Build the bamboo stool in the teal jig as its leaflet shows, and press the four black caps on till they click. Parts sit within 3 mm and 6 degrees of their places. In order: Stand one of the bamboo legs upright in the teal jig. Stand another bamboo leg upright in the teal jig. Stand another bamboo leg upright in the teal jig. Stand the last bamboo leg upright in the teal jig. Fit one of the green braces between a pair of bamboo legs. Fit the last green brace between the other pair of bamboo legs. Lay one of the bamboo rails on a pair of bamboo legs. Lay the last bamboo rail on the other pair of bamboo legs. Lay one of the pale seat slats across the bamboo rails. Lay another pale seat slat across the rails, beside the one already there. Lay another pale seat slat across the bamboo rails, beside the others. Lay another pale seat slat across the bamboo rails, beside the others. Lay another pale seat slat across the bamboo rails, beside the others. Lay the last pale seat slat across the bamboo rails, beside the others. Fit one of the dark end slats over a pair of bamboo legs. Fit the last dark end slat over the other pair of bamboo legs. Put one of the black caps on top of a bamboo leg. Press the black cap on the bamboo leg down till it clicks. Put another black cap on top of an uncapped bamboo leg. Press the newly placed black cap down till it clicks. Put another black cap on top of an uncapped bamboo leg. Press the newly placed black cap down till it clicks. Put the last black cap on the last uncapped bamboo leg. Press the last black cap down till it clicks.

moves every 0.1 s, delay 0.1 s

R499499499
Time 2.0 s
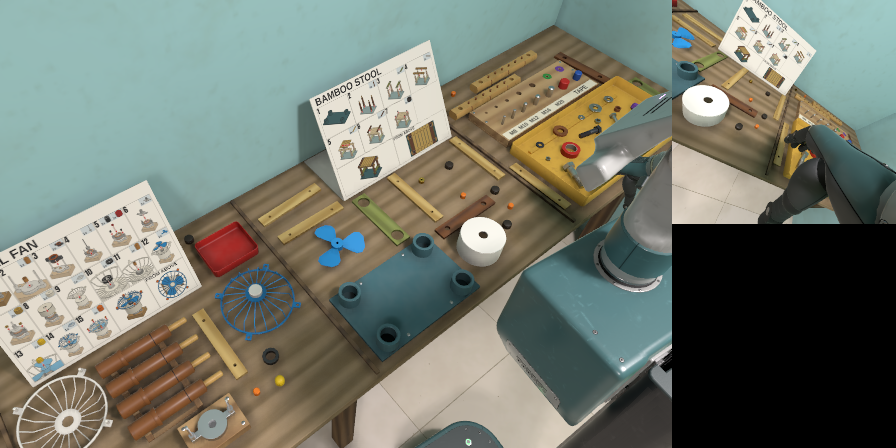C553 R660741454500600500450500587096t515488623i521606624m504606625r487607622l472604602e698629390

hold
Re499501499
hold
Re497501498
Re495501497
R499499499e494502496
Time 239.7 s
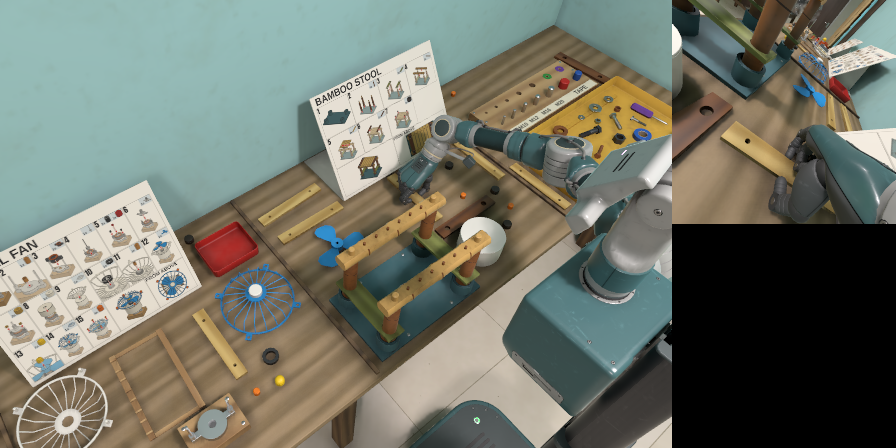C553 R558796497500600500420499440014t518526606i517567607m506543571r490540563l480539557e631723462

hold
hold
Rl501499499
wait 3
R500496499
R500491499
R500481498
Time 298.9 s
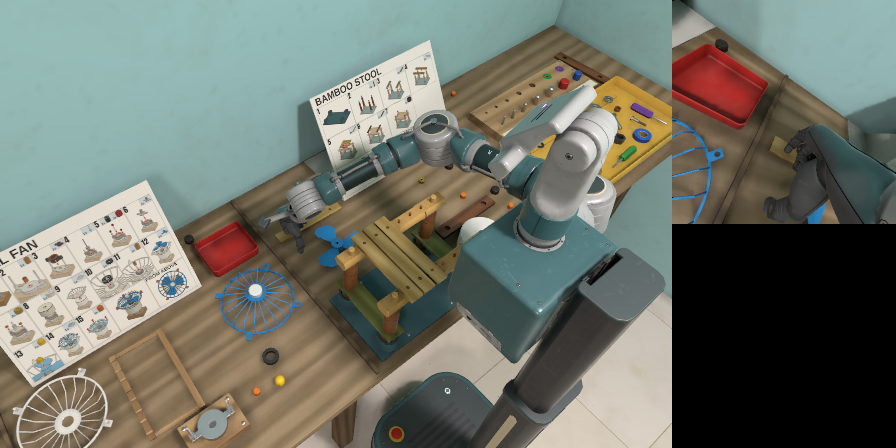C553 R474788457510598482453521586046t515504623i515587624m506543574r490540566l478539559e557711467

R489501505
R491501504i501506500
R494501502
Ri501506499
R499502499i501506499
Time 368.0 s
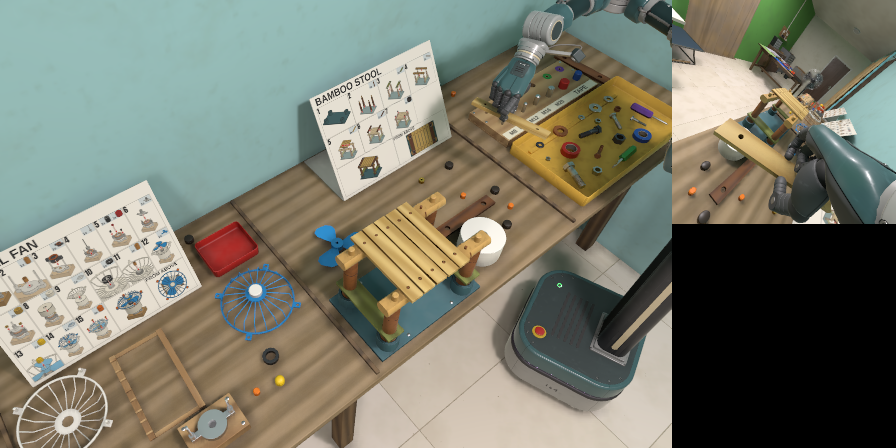C553 R605728503486597481444477421014t518526607i517567608m506543567r491540559l480538554e687690583

B490560475
B490564473
B490567472
B489569471
B489570471
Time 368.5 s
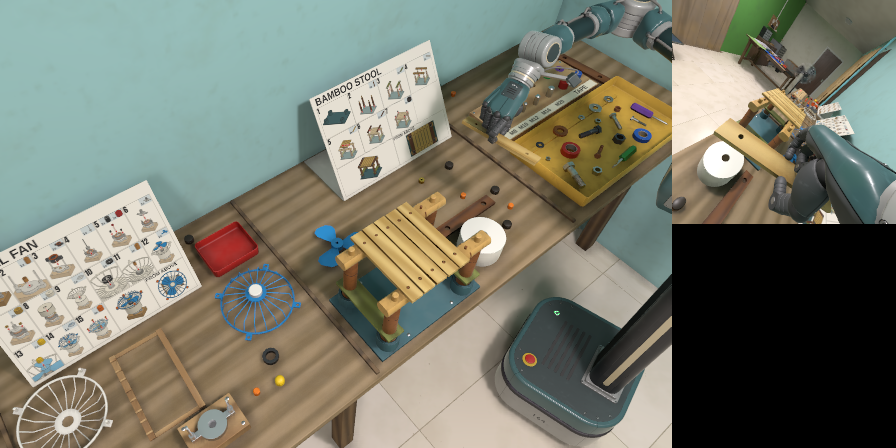C553 R595728484485597482436477426014t518526607i517567608m506543567r491540559l480538554e684690555

B489571470
B490570471
B490568472
B490565473
B490561474
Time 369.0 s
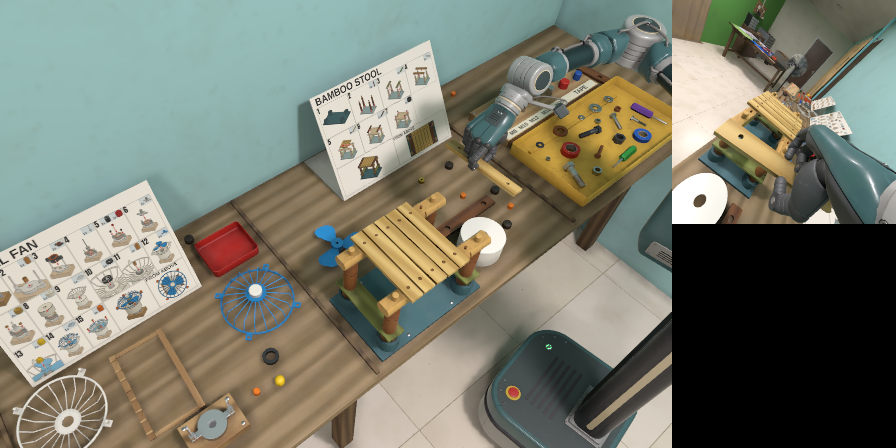C553 R581728462483597484429477434014t518526607i517567608m506543567r491540559l480538554e677691524

B491557476
B491552478
B492546480
B493540483
B495533486
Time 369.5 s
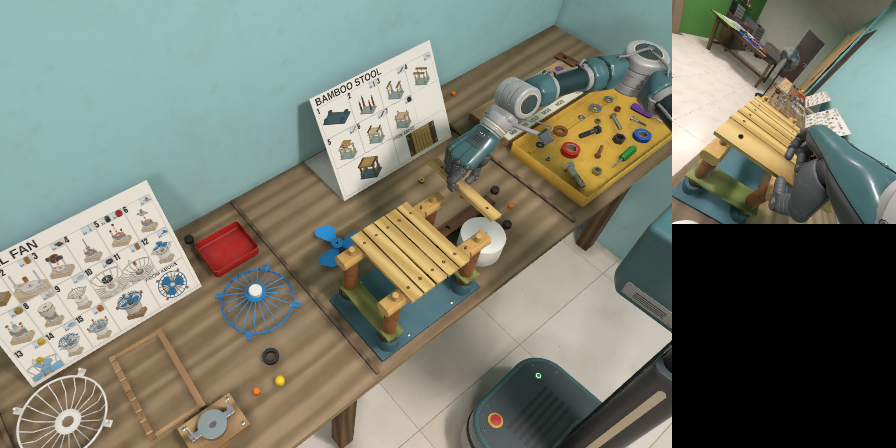C553 R569728447482597486423477440014t518526607i517567608m506543567r491540559l480538554e670691500

B496526490
B497518493
B498509496
hold
hold
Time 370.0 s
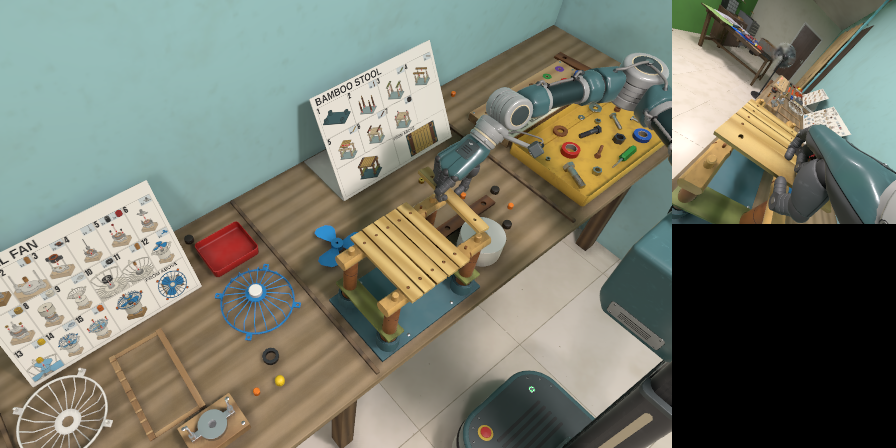C553 R563728441481597486421477443014t518526607i517567608m506543567r491540559l480538554e666691490

hold
hold
hold
hold
hold
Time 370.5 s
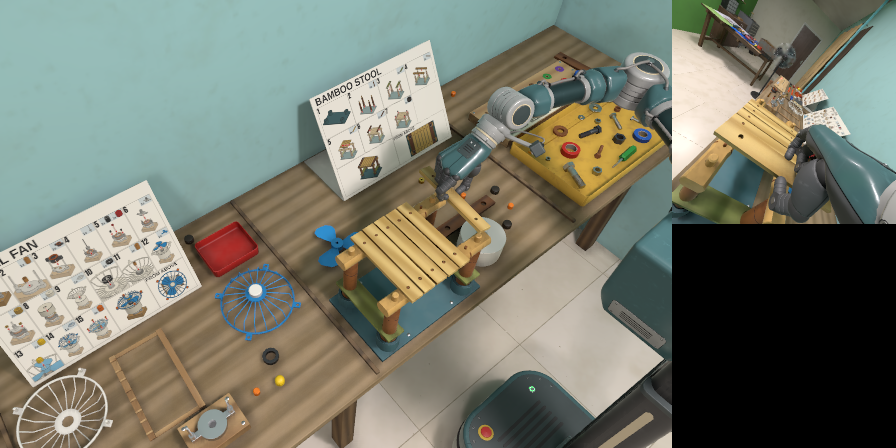C553 R563728441481597486421477443014t518526607i517567608m506543567r491540559l480538554e666691491

hold
R498502495500499500500
R496506491
R495511487500498501500
R494515486500498501500
R494518487500498501500
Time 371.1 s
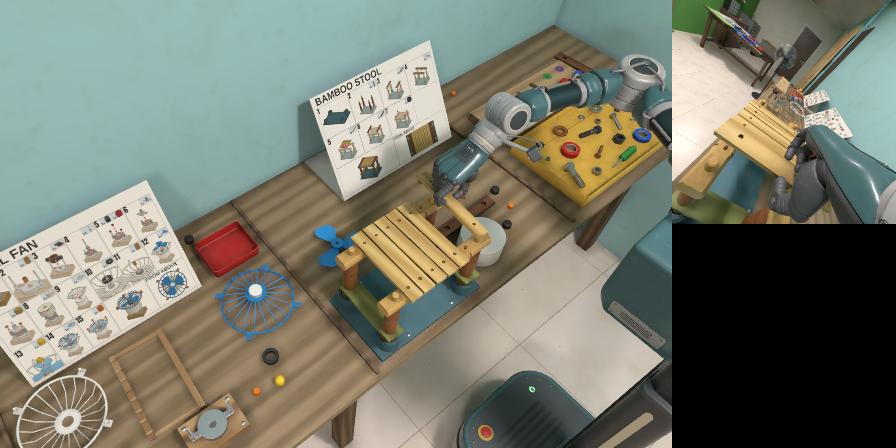C553 R562731438481597486422476442014t518526607i517567608m506543567r491540559l480538554e664692490

R495517488500498501500
R497514492
R499509495
hold
hold
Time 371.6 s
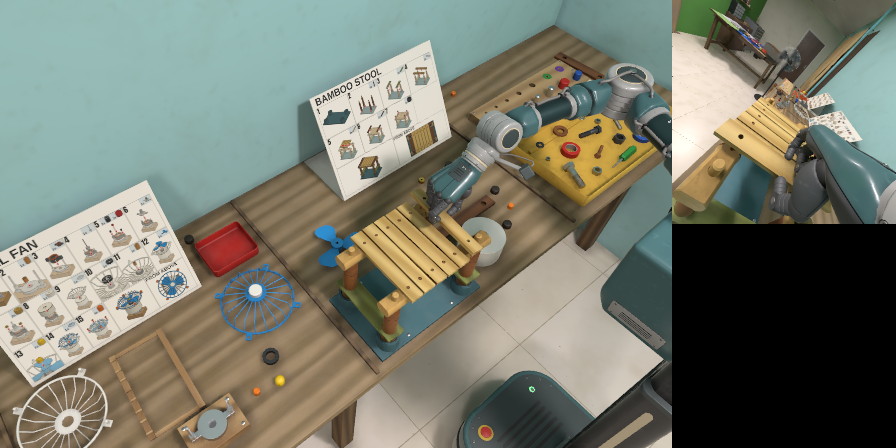C553 R560739434480597485424475440014t518526607i517567608m506543567r491540559l480538554e661697489

hold
R500501499499499500500
R499504500499499499500
R499505500499499498500
R499505499499499498500
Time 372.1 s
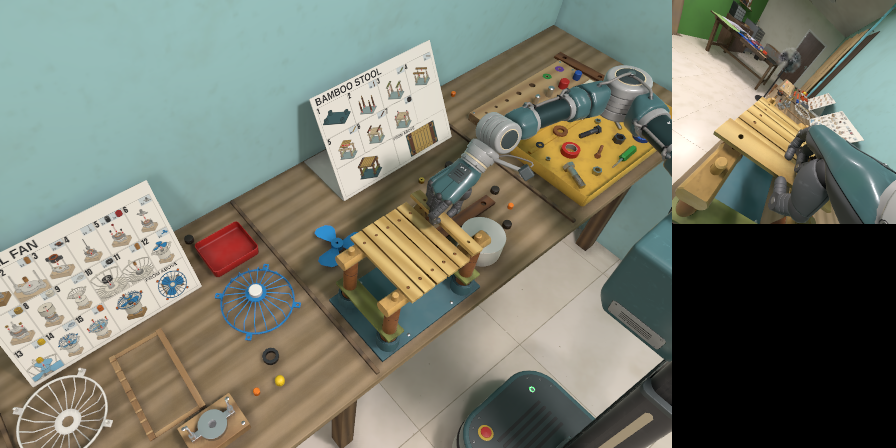C553 R560740434481597484424475439014t518526607i517567608m506543567r491540559l480538554e660698489

R499505499499499499500
R500505499
R500505499e500501500
R500506499
R500505498
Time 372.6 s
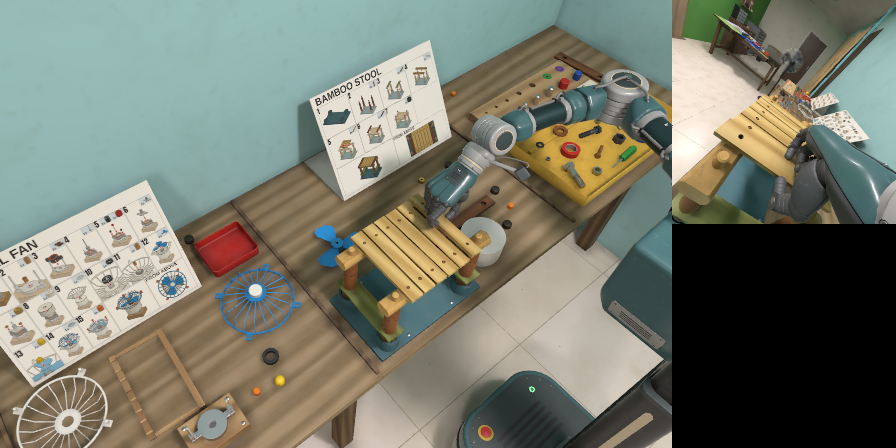C553 R559743434483597482425475439014t518526607i517567608m506543567r491540559l480538554e660700489

R500506498
R500506498
R500499499
Ri501495498
hold
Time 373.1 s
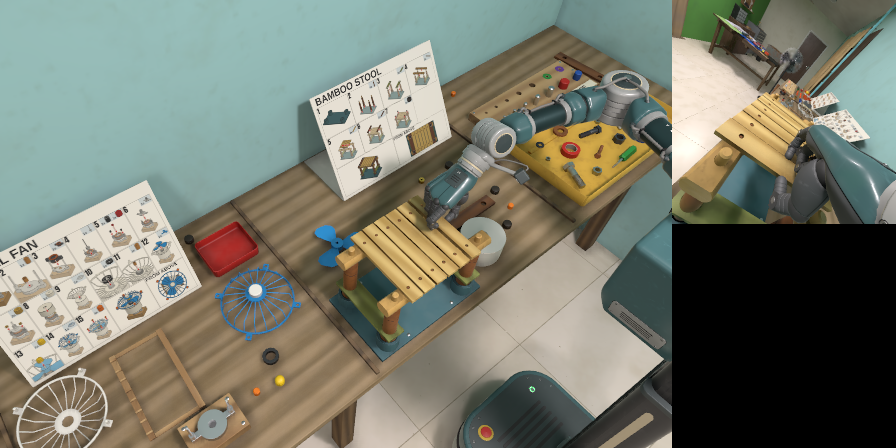C553 R560744435483597482425475439014t518526606i517567608m506543567r491540559l480538554e660700489

hold
hold
hold
Rt500504498i500497499
Rt500501500i500499500
Rt500499500i500501500
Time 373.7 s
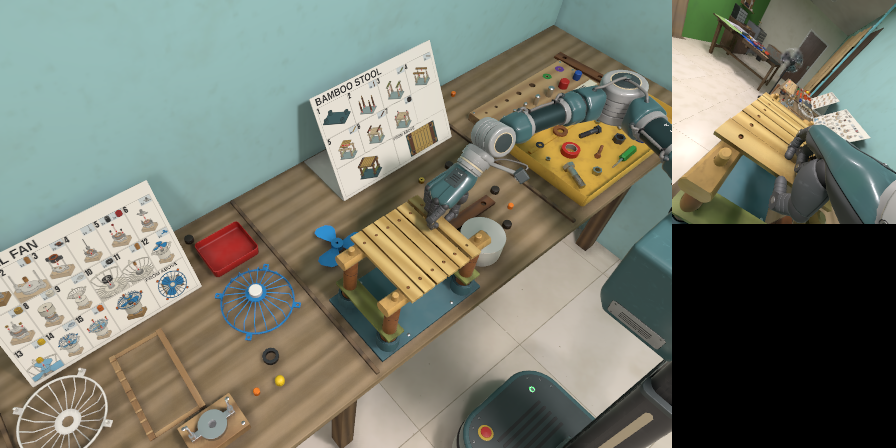C553 R559744435483597482425475439014t518526606i517568608m506543567r491540559l480538554e660700489

Rt500498500i500501500
Rt500497500i500502499
Rt499496500i499504500m500500503r500500502l500500501
Rm500500505r500500503l500500502
Rm500500506r500500503l499501504
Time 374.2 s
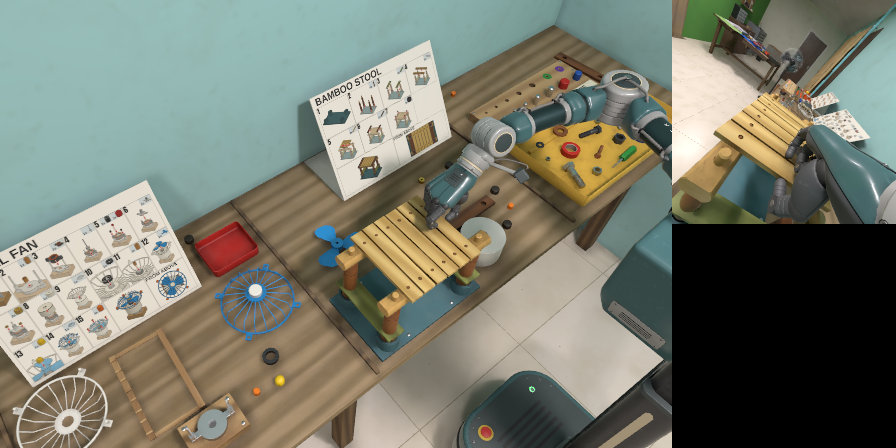C553 R559744435483597482425475439019t517523606i517571608m506543568r491540560l479538554e660700489

hold
Rm500500503r500500502l500500503
Rr500500502
hold
Rr499500502l500501501
R500499498t500497500i500503499
R500495498i500504499
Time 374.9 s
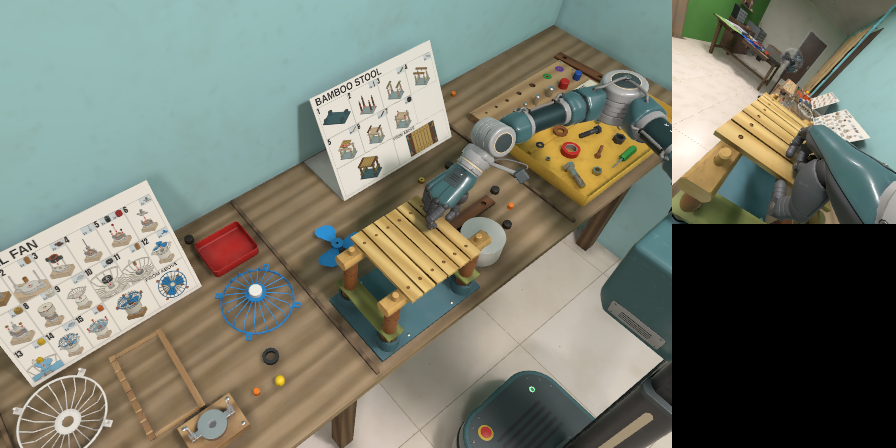C553 R559744435483597482425475439021t517522606i517572608m506543574r490539565l479539559e660700489

R500489499i500503500r500501501
R502483501500502499500
R505478504500504499500
R508477510500507499500
R512480515500511498500
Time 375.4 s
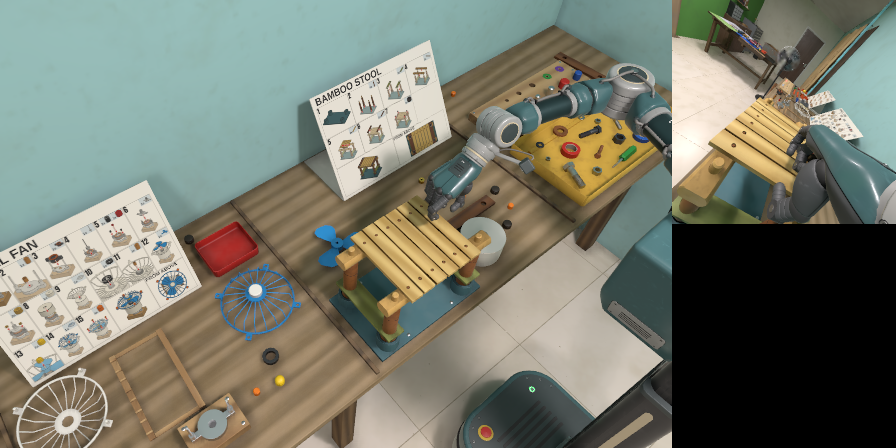C553 R561736436483597483422476442026t517519606i517576608m506543574r490540566l478539560e662696489

R516486520500515497500e525477504
R518492524500517497500
R520496526500518496500
R520497526500519496500
R519498525501519496500
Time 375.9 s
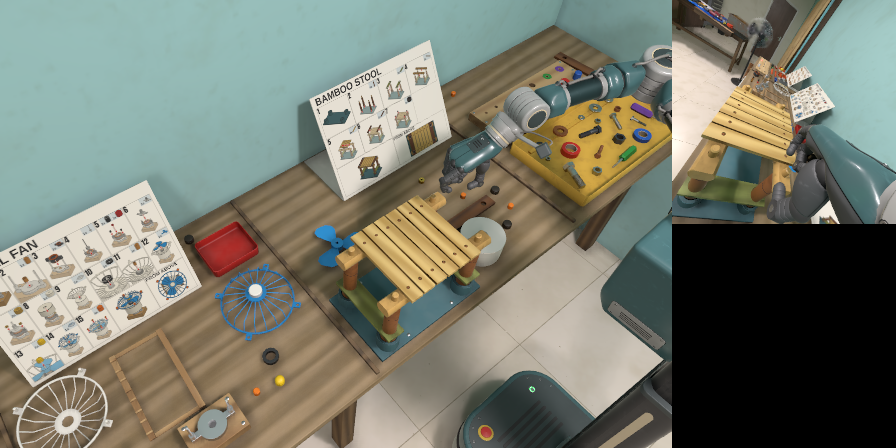C553 R570730449484598487407480468026t517519606i517576608m506543574r490540566l478539560e675686491

R519499525501518497500
R520500526500518497500
R520500526500519496500e525492498
R518503524501519496500e521493498
R516506522501518496500e516497498
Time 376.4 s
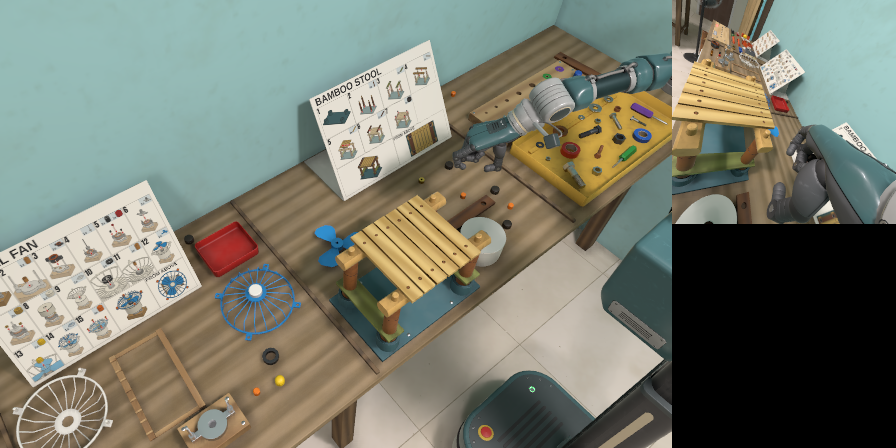C553 R581730464486599493401486502026t517519606i517576608m506543574r490540566l478539560e690682491

R514512519500518496500
R512518516500519497500
R510525512501519497500
R508529510501518496500
R507530509500518496500
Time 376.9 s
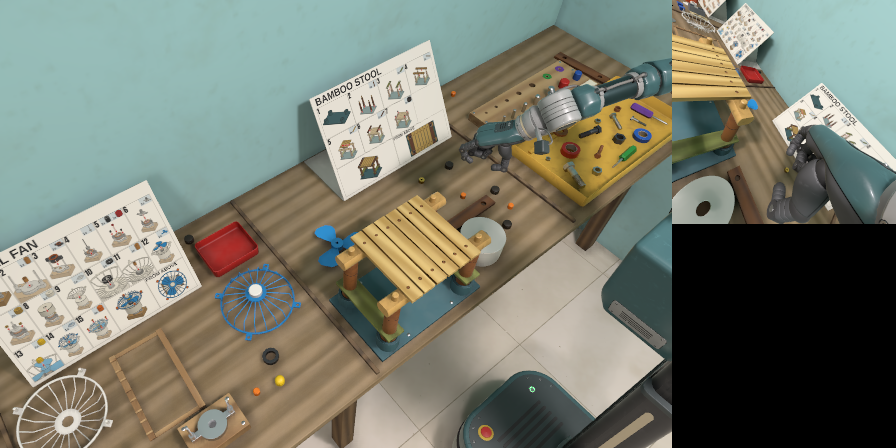C553 R589740474491600497407492536026t517519606i517576608m506543574r490540566l478539560e695683490

R507531508500519497500e492512502
R507532508501519497500e490513502
R507532508501518497500e490514502
R507533509500518496500e489514502
R506533508500517497500
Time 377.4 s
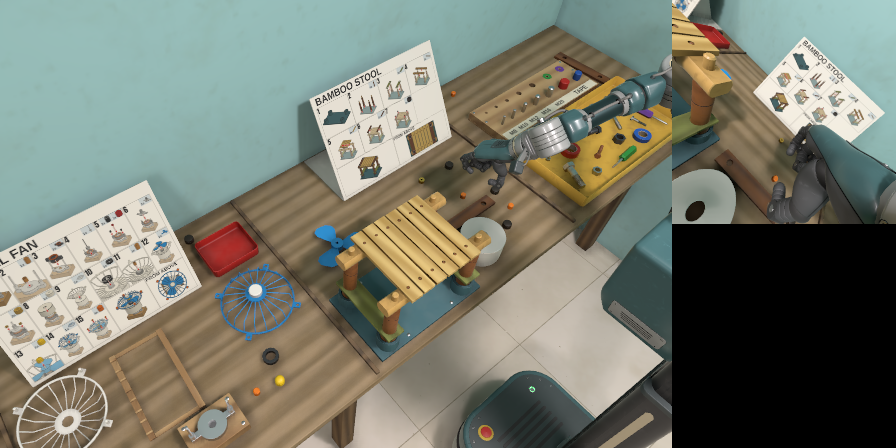C553 R593757480496600499424498565026t517519606i517576608m506543574r490540566l478539560e690690492

R505537506500514497500
R504540504500510498500
R502539502501506499500
R501535500501503499500e492517499
R500526499
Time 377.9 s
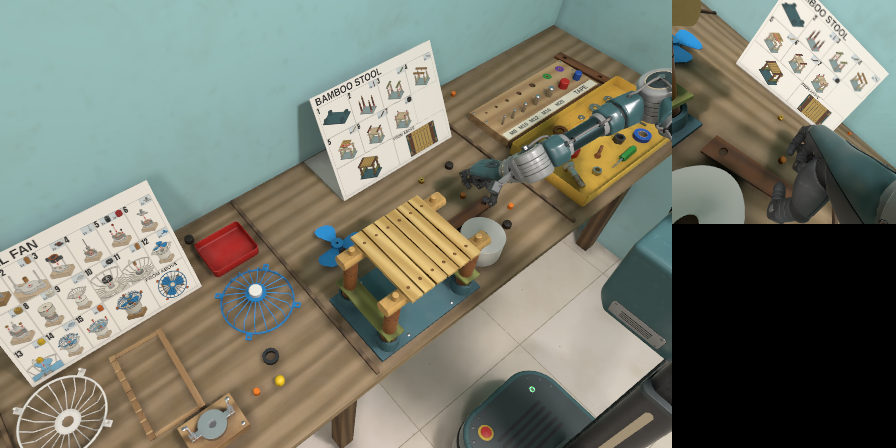C553 R595778483500600500438500579026t517519606i517576608m506543574r490540566l478539560e684702492

R500516499
R500507498
hold
hold
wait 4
R500506499
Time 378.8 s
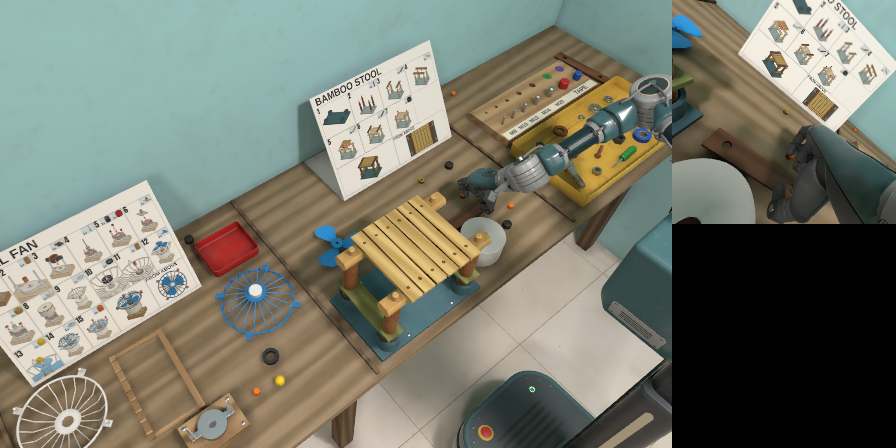C553 R595784483501600500439500579026t517519606i517576608m506543574r490540566l478539560e682705491

R500514499500501500500
R500522499
R500525499e496513498
R500520499e496510498
R499511499e499506499
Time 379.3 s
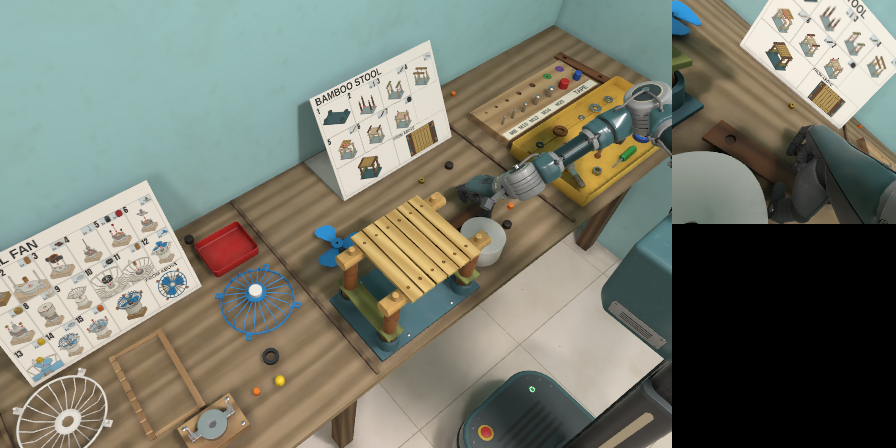C553 R595792483501600500440501580026t517519606i517576608m506543574r490540566l478539560e681710491

R500505499e500504499
Re501501500
hold
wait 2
R500501498
R500503499
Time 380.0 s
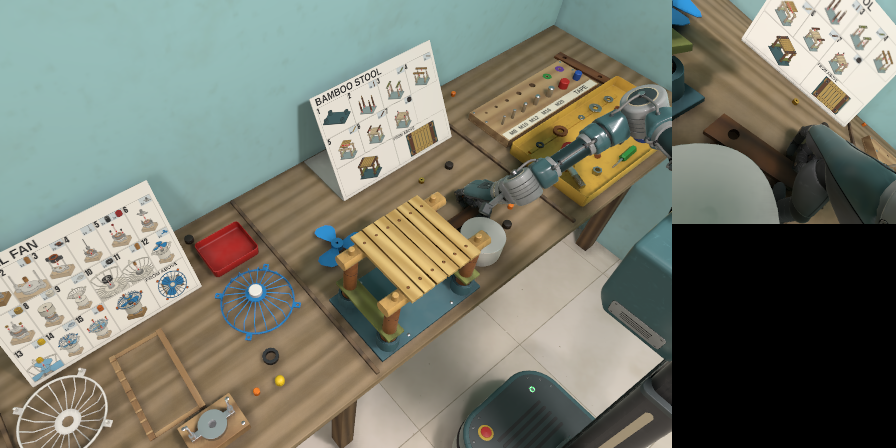C553 R595795483501600500439501580026t517519606i517576608m506543574r490540566l478539560e680712490

R500505499500500501500
R500505499
R500504499
R500499498t499499500
hold
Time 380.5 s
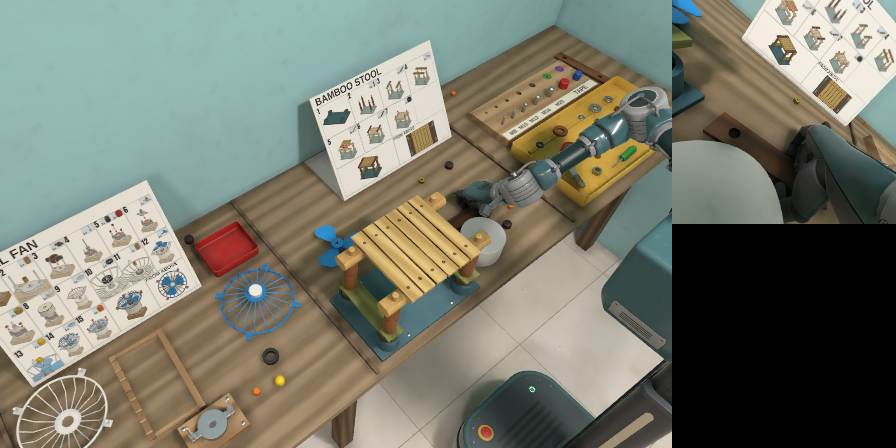C553 R595797483499600500439500580026t517519606i517575607m506543574r490540566l478539560e681713490

Ri499501500
hold
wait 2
R500499499t501505500i501495500
R500498499
hold
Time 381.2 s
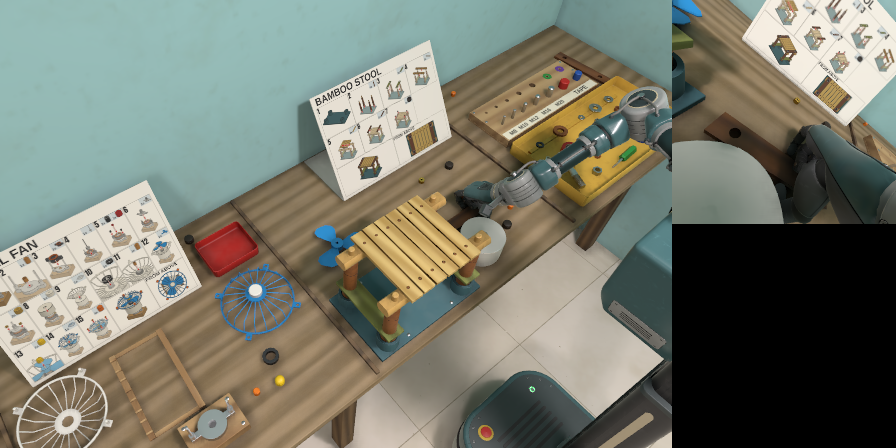C553 R595797483500600500439500580024t516520606i517574607m506543574r490540566l478539560e681713490

Ri500495500
Rt500501500i500498500
Rt500497500i500499500
Rt500500499i501498499m500500499r500500499l501500499
Rt500503499i501496498m500500497r500500497l501500497
Rt500505499i501495498
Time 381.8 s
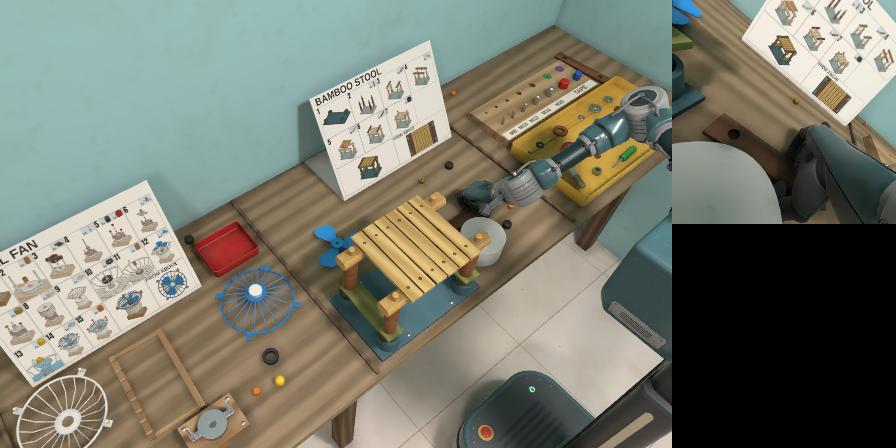C553 R595796483500600500439500580021t517521606i517570607m506543574r490540566l479539559e681713490

Rt500506499i500494498m500500497r500500497
Rl501499499
Ri501494499l501499499
Rl501499499
Rl501499498
hold
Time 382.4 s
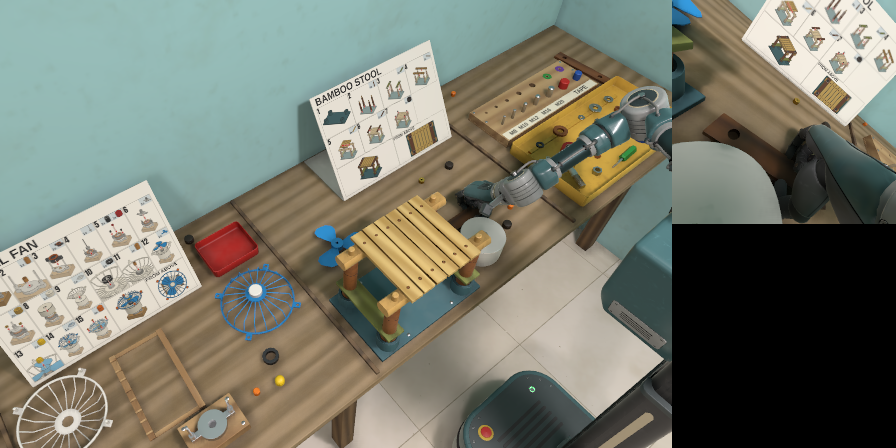C553 R595796483500600500439500580019t517523606i517569608m506543570r490540562l479539556e681713490

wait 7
R500501499
hold
hold
R500497499
R500492499
R500482499
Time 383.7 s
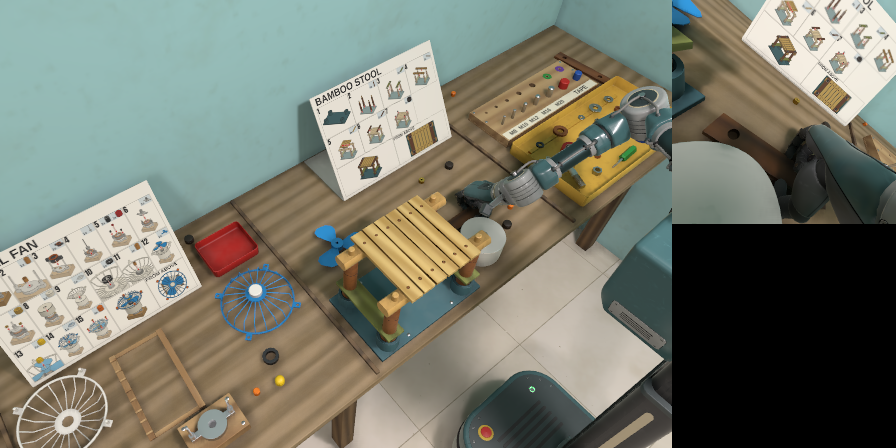C553 R595796483500600500440500580019t517523607i517569608m506543570r490540562l480538555e681713490

R500473498
R500462499e506477504
R500454499
R499452498500498500500
R498454496500495500500
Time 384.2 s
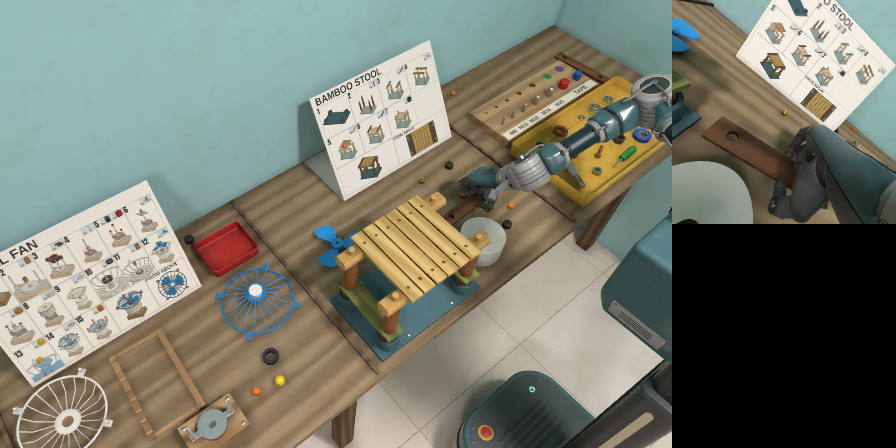C553 R595780483499600500439500580019t517523607i517569608m506543570r490540562l480538555e684704492

R497458494501490500500e510476501
R496462493500487501500
R495466492500485502500
R494468491500483502500
R494469491500482502500
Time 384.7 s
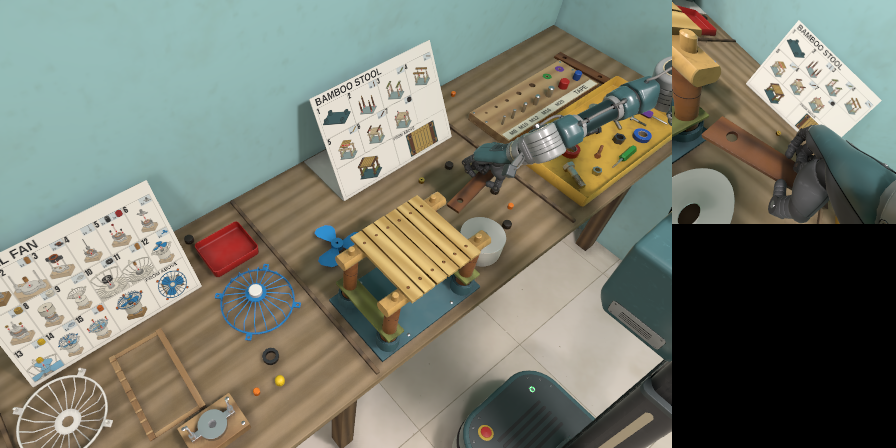C553 R593758481498600500426498567019t517523607i517569608m506543570r490540562l480538555e689693492

R494470490500481502500e513482498
R495470490500481503500
R494469490500482503500
R494470490500482502500
R493472490500482502500
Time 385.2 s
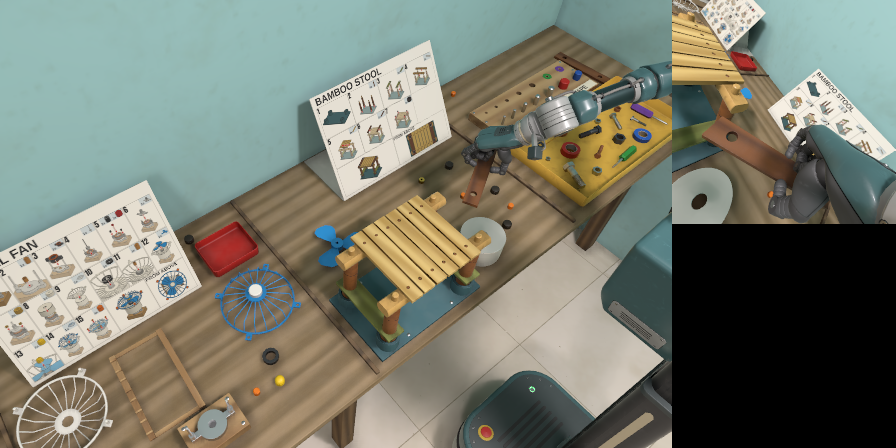C553 R590742476493600499408494538019t517523607i517569608m506543570r490540562l480538555e695684490

R491476488500482502500
R489481484500482502500
R487488479500481502500
R485494476500481503500e485499501
R483498474500482503500
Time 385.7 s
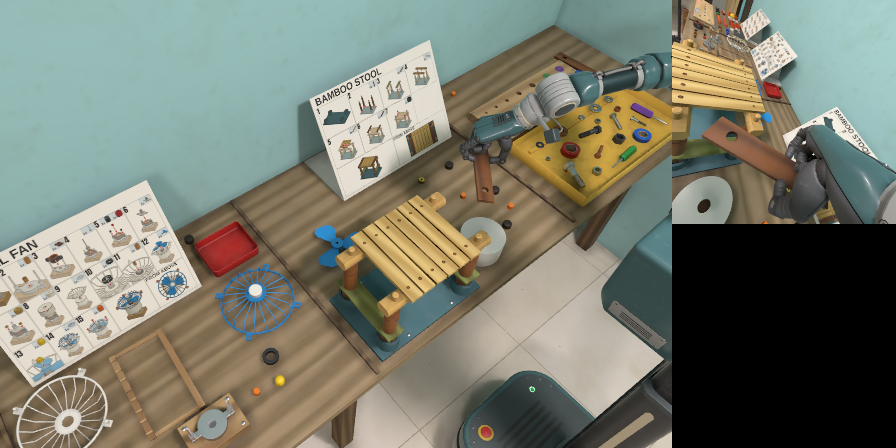C553 R585730469491599496401491504019t517523607i517569608m506543570r490540562l480538555e693681490

R482499473500482502500
R482500473500482502500
R481500473500482503500
R482502473500482503500
R482504474500482502500
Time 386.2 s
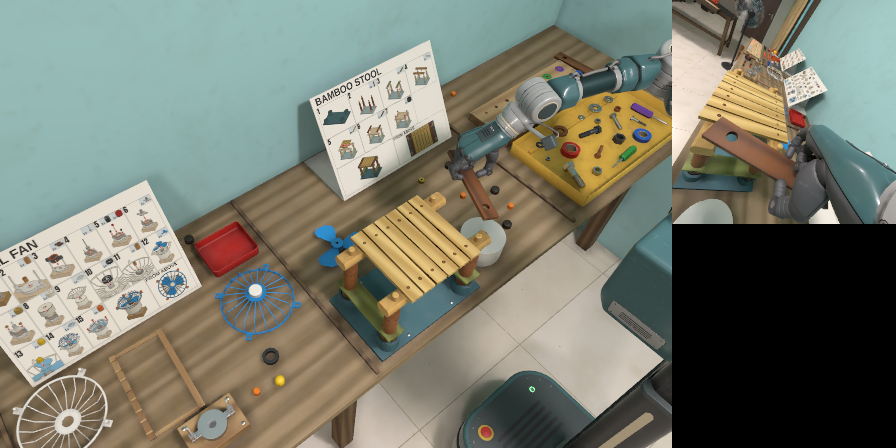C553 R574730454488599492407486467019t517523607i517569608m506543570r490540562l480538555e678684491

R483506475500483502500
R485509477500485502500e476512498
R489512482500488502500
R492513488500492502500
R496511493500496501500
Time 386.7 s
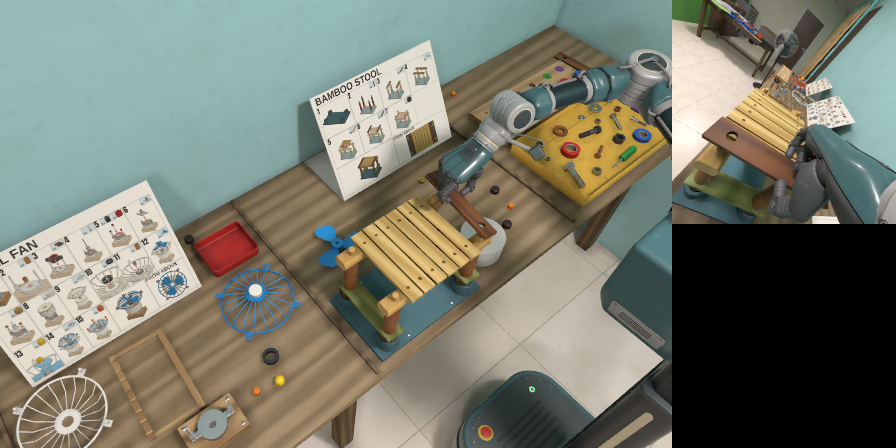C553 R566735443487599489419483443019t517523607i517569608m506543570r490540562l480538555e666691490

R499508496
R500505497
hold
hold
hold
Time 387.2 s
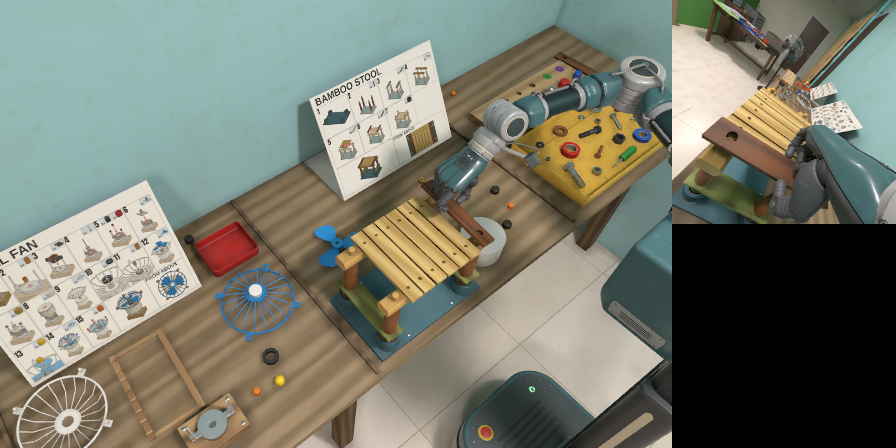C553 R565738442487598489421483442019t517523607i517569608m506543570r490540562l480538555e666693490

R500500499499499498500
R499503499497498496500
R499505499496498495500
R499505499
R500505499
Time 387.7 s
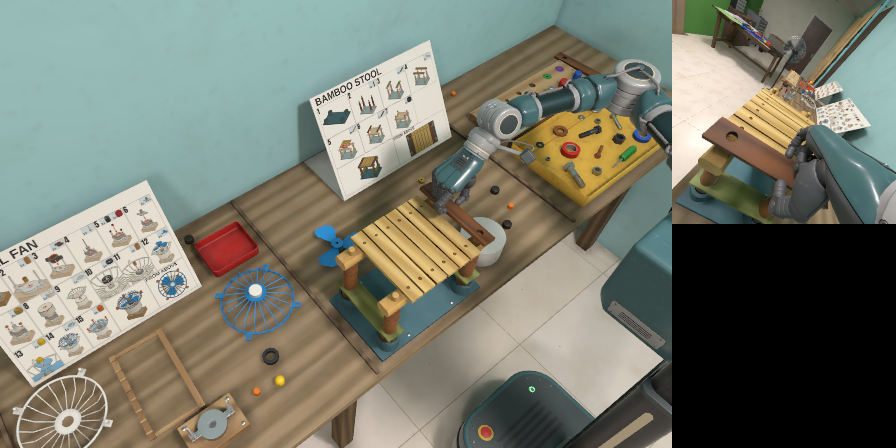C553 R565740442492598484421484441019t517523607i517569608m506543570r490540562l480538555e664694490

R500505498
R500505499
R500505499
R500505499
R500505498
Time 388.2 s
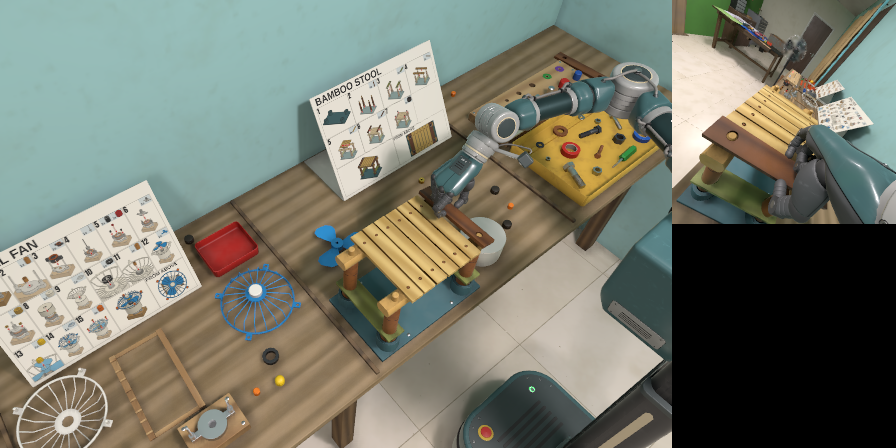C553 R565742442492598484421484441019t517523607i517569608m506543570r490540562l480538555e664696490

R500506498
R500507498
R500499499
Ri501496499l499500500
hold
